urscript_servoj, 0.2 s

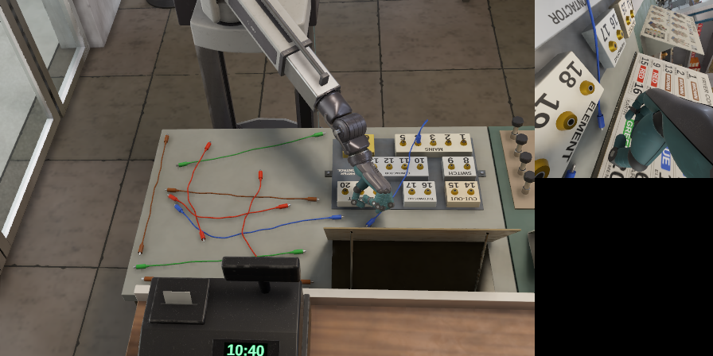R joints -39 74 129 -16 -27 -36, 641 429 50, 58 -26 -77, 31 95 -8, 13, tips 17 26 104, 18 70 105, 6 36 87, -9 31 79, -18 32 71. Torso joints 696. Base. Camera 1724 432 1484, -63 -15 -76, -13 99 -9
servoj([-0.6861, 1.2911, 0.129, -0.2846, -0.4741, -0.6273])
rq_move(221)
set_thumb([0.017, 0.026, 0.104])
set_index([0.018, 0.070, 0.105])
set_middle([0.006, 0.036, 0.087])
set_ring([-0.009, 0.031, 0.079])
set_little([-0.018, 0.032, 0.071])
set_torso([0.696])
set_base([0.000, 0.000, 0.0000])

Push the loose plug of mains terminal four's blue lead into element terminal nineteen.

servoj([-0.6883, 1.2649, 0.133, -0.3370, -0.4307, -0.5553])
rq_move(229)
set_thumb([0.017, 0.028, 0.103])
set_index([0.018, 0.068, 0.104])
set_ring([-0.009, 0.032, 0.079])
set_little([-0.018, 0.033, 0.071])
